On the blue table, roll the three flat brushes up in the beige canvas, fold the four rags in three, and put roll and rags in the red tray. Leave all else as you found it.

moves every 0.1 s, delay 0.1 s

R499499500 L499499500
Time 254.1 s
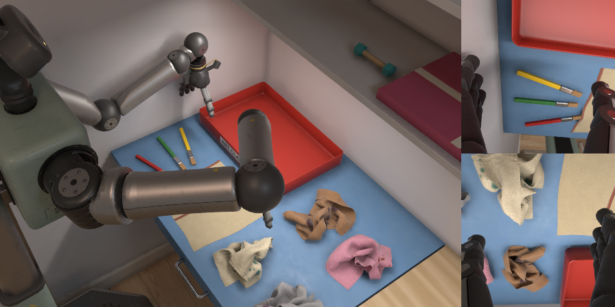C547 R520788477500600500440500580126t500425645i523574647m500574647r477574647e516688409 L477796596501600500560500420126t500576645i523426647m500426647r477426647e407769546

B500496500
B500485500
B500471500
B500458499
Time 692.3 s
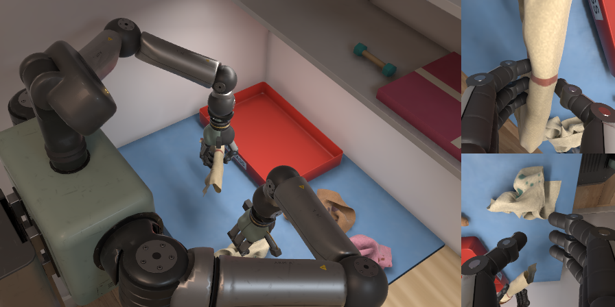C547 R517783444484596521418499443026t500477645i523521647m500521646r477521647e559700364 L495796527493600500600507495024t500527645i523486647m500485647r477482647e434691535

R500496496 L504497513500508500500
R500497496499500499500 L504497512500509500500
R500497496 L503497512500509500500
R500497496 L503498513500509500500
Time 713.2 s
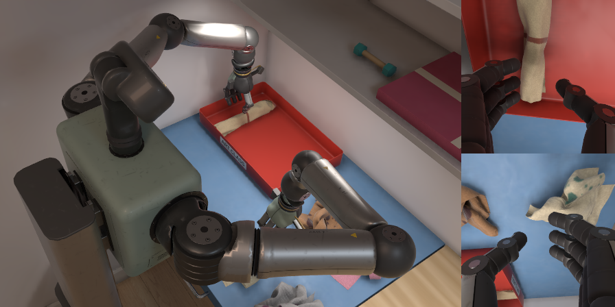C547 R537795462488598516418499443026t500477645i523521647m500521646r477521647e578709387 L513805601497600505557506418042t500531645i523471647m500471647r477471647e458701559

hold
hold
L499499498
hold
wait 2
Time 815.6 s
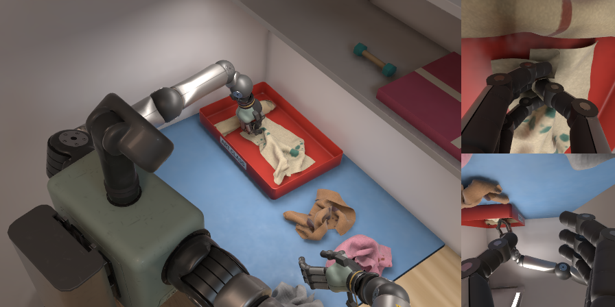C547 R561798438449552569420500440050t500466645i523533647m500533647r477533647e566726323 L527825593524596517579471553000t500505645i523506643m500488648r477505644e457743529

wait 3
L497499499
L496499499
L495499498
hold
hold
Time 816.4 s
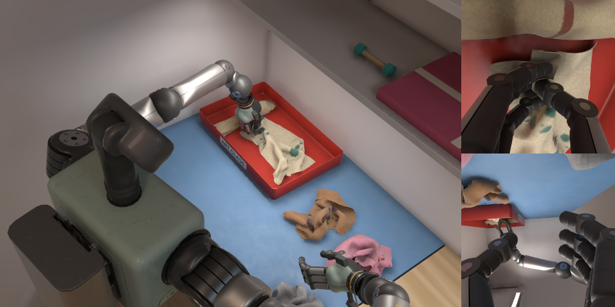C547 R561798438449552569420500440050t500466645i523533647m500533647r477533647e566726323 L527825593524596517579471553000t500505645i523507643m500488648r477505644e455744529

hold
hold
L499491498501500498500
L498482497503501495500
L497474495504501493500
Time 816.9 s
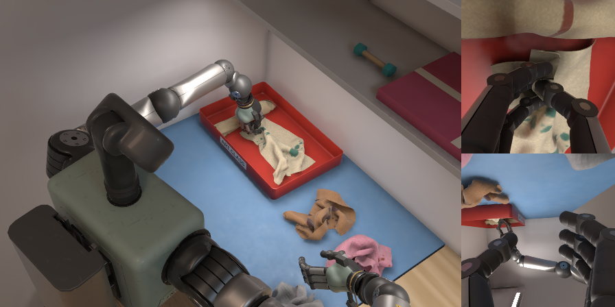C547 R561798438449552569420500440050t500466645i523533647m500533647r477533647e566726323 L527823592526595518579468553000t500505645i523507643m500487648r477506643e449747532

L497468492505502492500
L499466490505502491500
L499467488505502490500
L500469486505502490500
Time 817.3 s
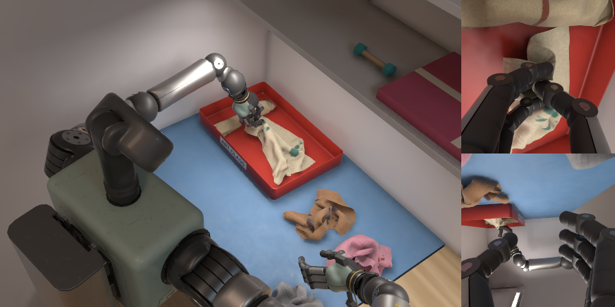C547 R561798438449552569420501440050t500466645i523533647m500533647r477533647e566726323 L527810589538589524575455548000t500505645i523507643m500487648r477506643e433754535

L499472485505503491500
L500474483504504491500
L500475480504504491500
L501476477504504491500
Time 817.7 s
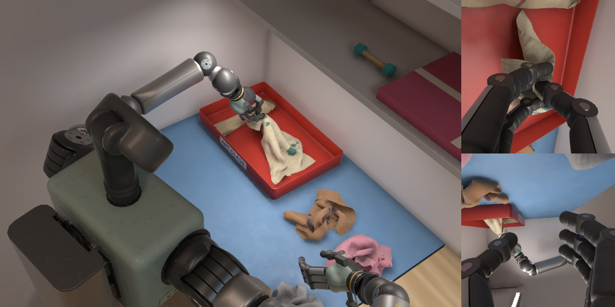C547 R561798438449552569420500440050t500466645i523533647m500533647r477533647e566727323 L527798582550581529570442541000t500505645i523507643m500487648r477506643e422758536

L501477473504504491500e484512496
L501478471503504492500
L501480469504504492500
L501481468504504492500
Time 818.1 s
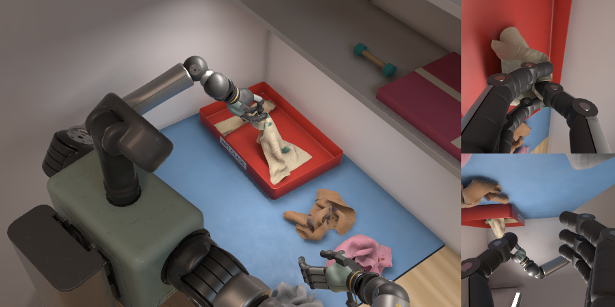C547 R561798438449552569420500440050t500466645i523533647m500533647r477533647e566727323 L528788570562573530565431533000t500505645i523507643m500487648r477506643e414763534

L501482467504504491500
L501483467504505491500
L501485467503505492500
L501486467503505492500
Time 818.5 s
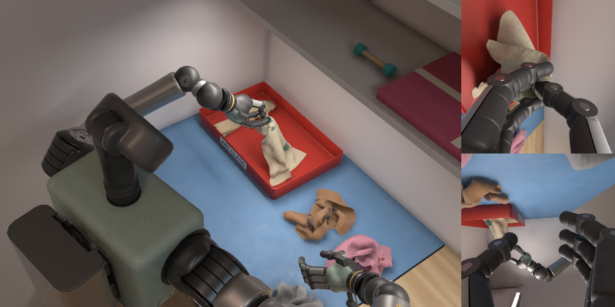C547 R561798438449552569420500440050t500466645i523533647m500533647r477533647e566727323 L530780556572562530557422524000t500505645i523507643m500487648r477506643e408767532

L500487469503505493500
L499488469502505494500
L498489468501506495500
L498489468501506495500
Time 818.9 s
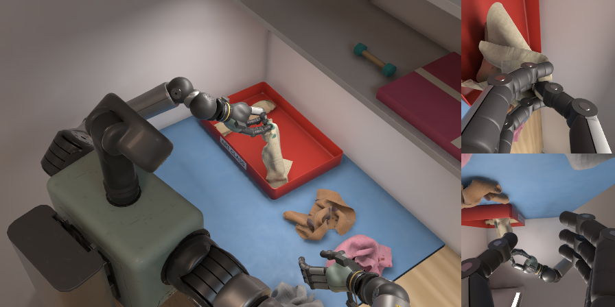C547 R561798438449552569420500440050t500466645i523533647m500533647r477533647e566727323 L530775542580554527551416517000t500505645i523507643m500487648r477506643e404769530

L498490467501506495500e497509494
L498490466501506495500
L498491466501506495500
L497492467501506495500
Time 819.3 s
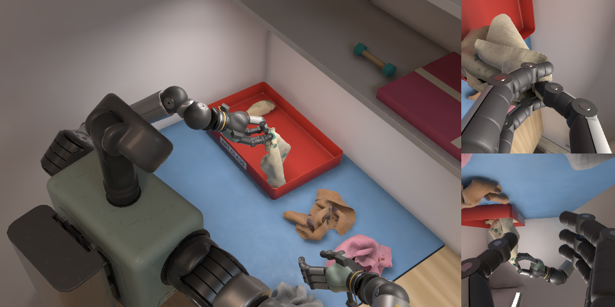C547 R561798438449552569420500440050t500466645i523533647m500533647r477533647e566727323 L530771527585548521546412512000t500505645i523507643m500487648r477506643e403773528

L497494466501506495500
L497495472501505496500
L497497479500504497500
L498498489
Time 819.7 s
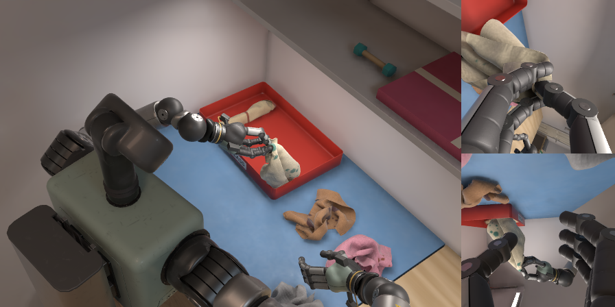C547 R561798438449552569420501440050t500466645i523533647m500533647r477533647e566727323 L530768514590542515541409507000t500505645i523507643m500487648r477506643e401776525

L499499496500501499500
L499499500
hold
hold
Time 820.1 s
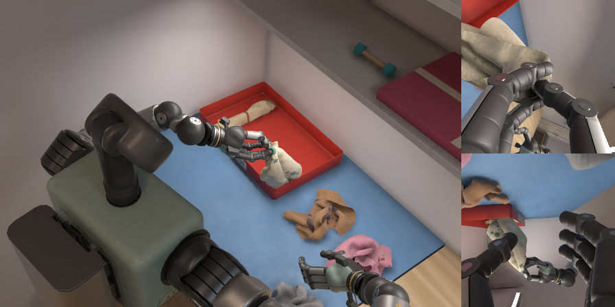C547 R561798438449552569420501440050t500466645i523533647m500533647r477533647e566727323 L530768512590541513540409506000t500505645i523507643m500487648r477506643e401776525

hold
L499499501
hold
L499499501
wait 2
